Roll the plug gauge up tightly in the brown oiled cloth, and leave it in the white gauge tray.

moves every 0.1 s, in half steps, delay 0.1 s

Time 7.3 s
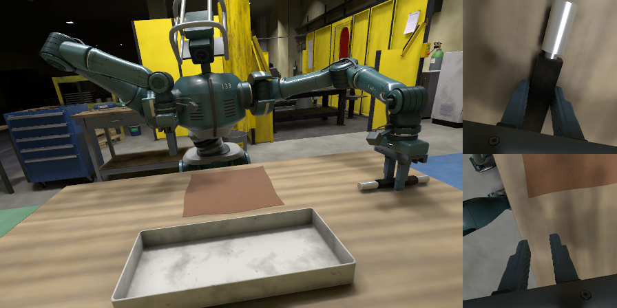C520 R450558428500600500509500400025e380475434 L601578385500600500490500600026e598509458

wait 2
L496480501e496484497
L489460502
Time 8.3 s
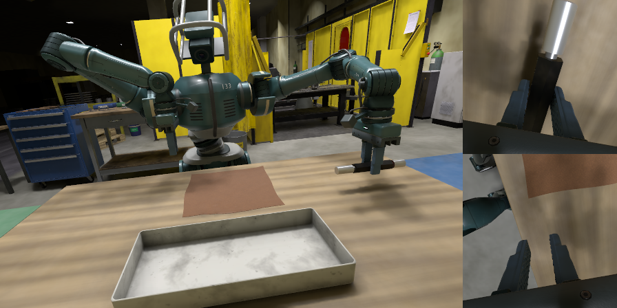C520 R450558428500600500509500400025e380475434 L582568391500600500490500600026e599501463

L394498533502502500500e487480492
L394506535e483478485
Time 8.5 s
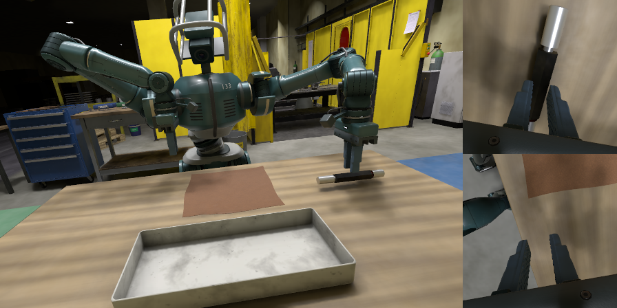C520 R450558428500600500509500400025e380475434 L574567393500600499490501600014e598500463

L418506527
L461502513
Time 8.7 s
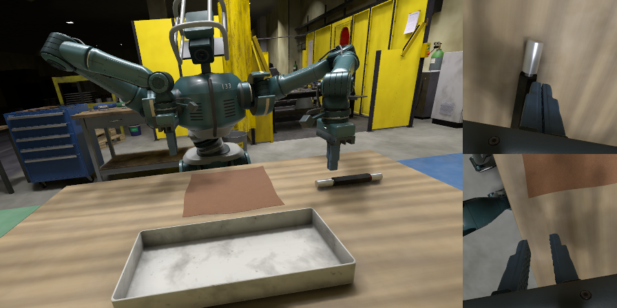C520 R450558428500600500509500400025e380475434 L560568397501600500491500600000e596497460

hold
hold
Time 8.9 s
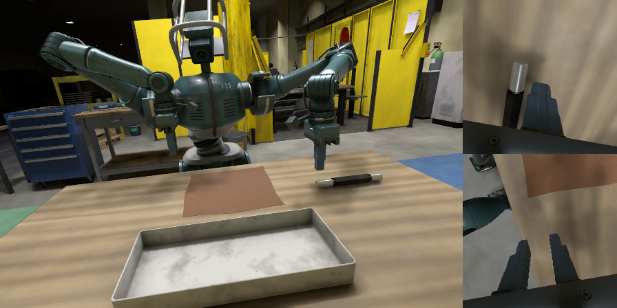C520 R450558428500600500509500400025e380475434 L558568398501600500491500600000e595497460

L524500492500500500540
L550498485500500500540
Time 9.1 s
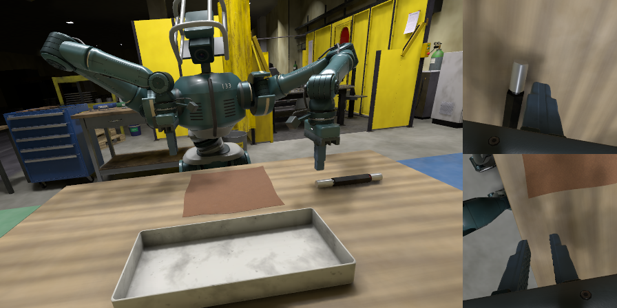C520 R450558428500600500509500400025e380475434 L558568398500600500491500600000e596497460

L569498478500500500540
L573496477500500500540
